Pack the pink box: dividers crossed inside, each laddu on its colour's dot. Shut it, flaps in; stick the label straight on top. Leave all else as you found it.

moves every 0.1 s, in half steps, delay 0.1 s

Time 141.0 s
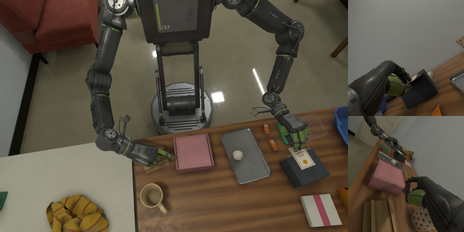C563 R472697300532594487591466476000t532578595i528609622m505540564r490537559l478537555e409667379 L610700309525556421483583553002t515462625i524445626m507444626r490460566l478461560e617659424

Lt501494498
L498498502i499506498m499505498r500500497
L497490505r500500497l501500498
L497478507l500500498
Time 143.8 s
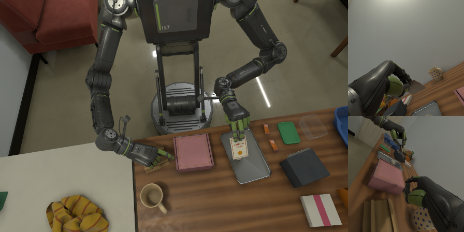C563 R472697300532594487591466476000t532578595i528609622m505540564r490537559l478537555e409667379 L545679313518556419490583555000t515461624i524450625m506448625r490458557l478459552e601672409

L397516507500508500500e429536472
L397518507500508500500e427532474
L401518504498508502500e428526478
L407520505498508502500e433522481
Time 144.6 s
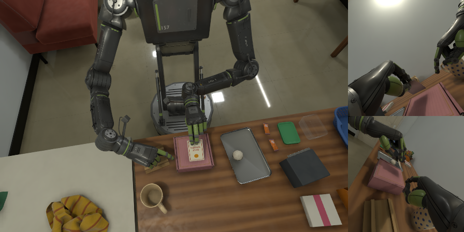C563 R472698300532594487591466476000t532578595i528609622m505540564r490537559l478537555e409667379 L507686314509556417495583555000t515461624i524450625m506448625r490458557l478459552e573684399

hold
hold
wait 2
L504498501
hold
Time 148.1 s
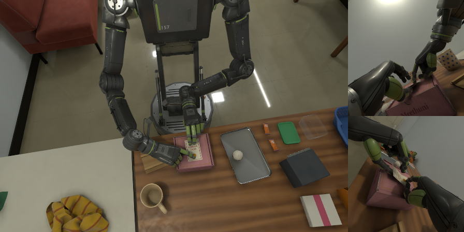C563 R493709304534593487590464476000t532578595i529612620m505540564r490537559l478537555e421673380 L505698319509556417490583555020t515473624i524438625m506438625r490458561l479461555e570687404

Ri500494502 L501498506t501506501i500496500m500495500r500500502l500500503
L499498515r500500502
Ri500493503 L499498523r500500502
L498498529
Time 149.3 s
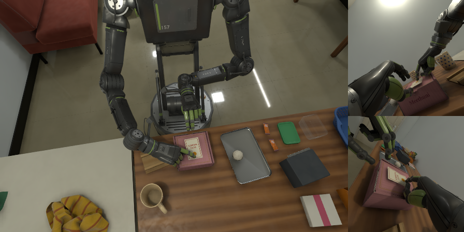C563 R493709304534593487590464477000t532578595i530611621m505540564r490537559l478537555e421673380 L504696335509556417490583555025t516474624i524434625m506433625r490460566l478461559e572690411

Ri496491503 L500498500
hold
hold
Ri497490503
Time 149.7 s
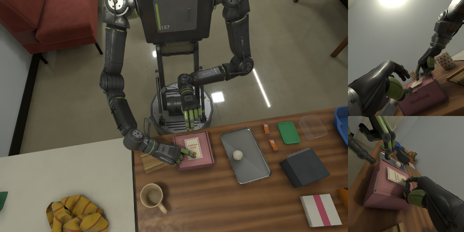C563 R493708304534593487590464477000t532578595i529610621m505540564r490537559l478537555e421673380 L504696334508556417490583555025t515473624i524434625m506433625r490460566l478461559e572690411

L500498500
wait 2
R496494503501498504500 L516490497504502501500t500506500i500494500m500494500
R495482507501496504500e485488495 L534480495509504502500t500518500i500482500m500482500
R495480526i498492503 L556468492513508503500t500528500i500471500m500472500
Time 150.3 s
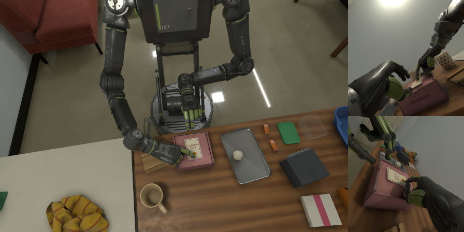C563 R493708304534593487590464477000t532578595i527608622m505540564r490537559l478537555e421673380 L505695334508557418490582556027t515474624i524432625m506432625r490460566l478461559e573690411

R498486541498498502500 L570460492515514503500t501530499i500470499m500468500
R499498545i502505499 L581460487511520502500t500523498i500481499e611438501
R500510537i503508497 L587468486504524501500e618422508
R500518520i503508497 L590484479498526500500i500496499e613416523
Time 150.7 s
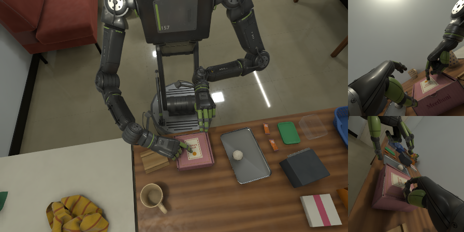C563 R492706312533594487591465479000t532578595i527604624m505540564r490537559l478537555e415675384 L521688331497565424496576565096t515510624i524397625m506395626r490460566l478461559e597677412

R500520508 L589502477491524498500m500499500e595420533
R499514504 L584512474489520496500
R499506504 L577516476489516496500
R500490508 L561516481491512496500
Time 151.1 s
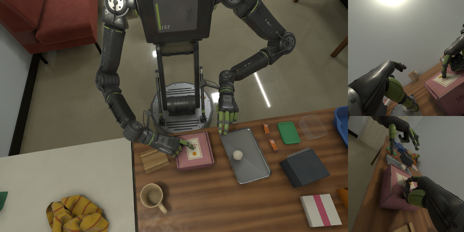C563 R492709313534593487591464479000t532578595i528612620m505540564r490537559l478537555e414676386 L540689326485560422508580560096t515513623i524394624m506394626r490460566l478461559e613662420

R499476515i501497501 L545514489493510497500
R496482529500500502500 L523508495
R495498542
R494516532
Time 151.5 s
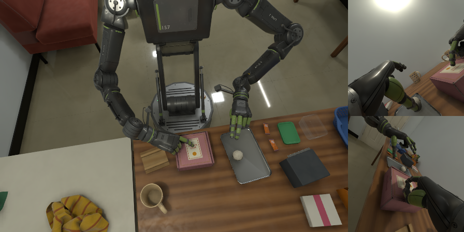C563 R492706318533594487591465479000t532578595i529609621m505540564r490537559l478537555e410676389 L548691324481558421513582556096t515513623i524394624m506394626r490460566l478461559e616660422

R497522515
R499516504
Ri500499501
hold
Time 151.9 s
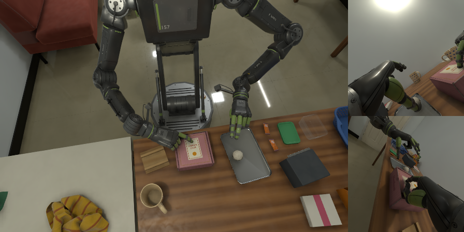C563 R491709321534593487591464479000t532578595i529612620m505540564r490537559l478537555e410678391 L548691324481558420513582556096t515512623i524394624m506394626r490460566l478461559e616660422

Ri500497502
hold
hold
R500484502i499495501
R499460504500502502500
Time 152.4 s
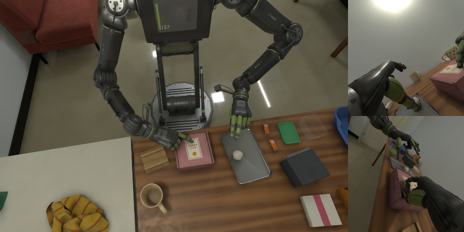C563 R491709321534593487591464479000t532578595i529613621m505540564r490537559l478537555e410678391 L548691324482558420513582556096t515513623i524394624m506394626r490460566l478461559e616660422

R493440516495510497500
R487432533492520491500i500501500
R479440547489526486500i501502500
R477452554488528482500
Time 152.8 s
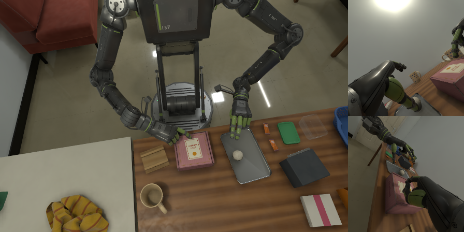C563 R490697325536591480587460471000t532578595i528609622m505540564r490537559l478537555e402678397 L548691324481558420513582556096t515512623i524394624m506394626r490460566l478461559e616660422

R471468557488528480500
R467480558485526479500
R461490557485526479500
R455498557485524479500
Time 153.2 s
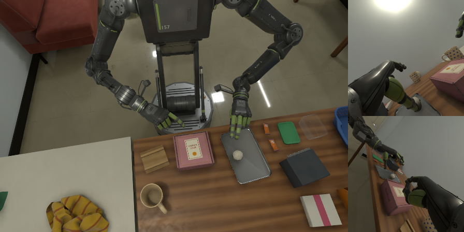C563 R484691335543584466574446460000t532578595i529610622m505540564r490537559l478537555e395680413 L548691324481558420513582556096t515512623i524394624m506394626r490460566l478461559e616660422

R455504548488520482500
R461508539491516486500
R478506521494510491500
R491502508
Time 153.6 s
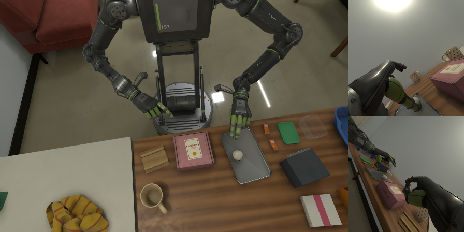C563 R475691345547574452559433455000t532578595i529610622m505540564r490537559l478537555e389679434 L548691324481558420513582556096t515512623i524394624m506394626r490460566l478461559e616660422

hold
hold
hold
hold
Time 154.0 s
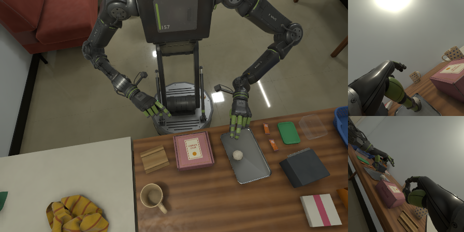C563 R474691345547573450557432454000t532578595i529610622m505540564r490537559l478537555e388679436 L548691324482558420513582556096t515512623i524394624m506394626r490460566l478461559e616660422

Rt500499502i499500500m500500501
Rt499485515i497499501m500498512r500499503l500500501
Rt494454531i495498502m499510541r500498526l502495511
Rt488426527i494496502m499541556r498527557l500506540
Rt486432514i495496502m498564545r497564556l495540552
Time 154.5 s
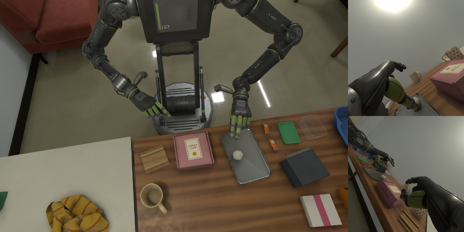C563 R474691345547573450557432454028t527536625i524608623m505550606r490536590l478531571e388679436 L548691324482558420513582556096t515512623i524394624m506394626r490460566l478461559e616660422

Rt488452499m499555520r498564533l493566535
Rr500540506l495559507
Rt497490497m500510499r500516498l497528495
Rr500509499l500511495
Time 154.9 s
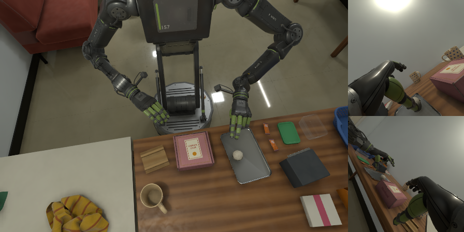C563 R474691345547573450557432454096t516490624i521606624m504604626r488600623l472597606e388679436 L548691324482558420513582556096t515512623i524394624m506394626r490460566l478461559e616660422

Rl500505497
hold
hold
hold
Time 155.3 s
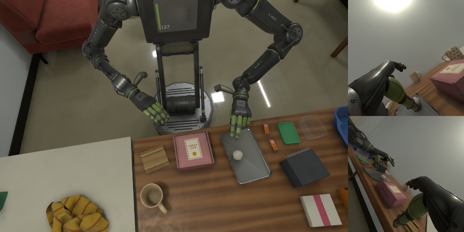C563 R474691345547573450557432454096t515488623i521605624m504606625r488607622l473602603e388679436 L548691324482558420513582556096t515512623i524394624m506394626r490460566l478461559e616660422

hold
hold
hold
hold
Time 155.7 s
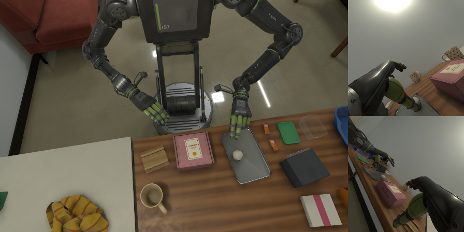C563 R474691345547573450557432454096t515488623i521605624m504606625r488607622l473602604e388679436 L548691324482558420513582556096t515512623i524394624m506394626r490460566l478461559e616660422

hold
hold
hold
hold
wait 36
done
